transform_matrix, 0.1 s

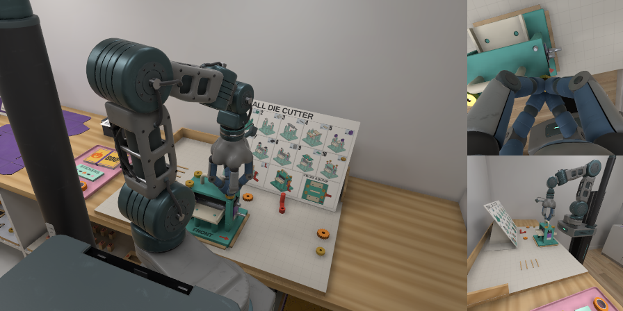R 361 89 184, 0 -1 -100, -86 -52 0, 3, tips 0 -11 156, 11 0 156, 0 11 156, -11 0 156. Base. Camera -286 -153 711, 80 29 -52, 37 -93 5
matrix: 0.516 -0.856 0.004 0.361 -0.856 -0.516 -0.008 0.089 0.009 0.001 -1.000 0.184; gripper: 0.003; thumb: 0.000 -0.011 0.156; index: 0.011 0.000 0.156; middle: 0.000 0.011 0.156; ring: -0.011 0.000 0.156
base: 0.000 0.000 0.000

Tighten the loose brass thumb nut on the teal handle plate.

matrix: 0.881 -0.473 0.003 0.362 -0.473 -0.881 -0.006 0.089 0.005 0.004 -1.000 0.183; gripper: 0.007; thumb: 0.000 -0.013 0.158; index: 0.014 0.000 0.157; middle: 0.000 0.014 0.158; ring: -0.014 0.000 0.158
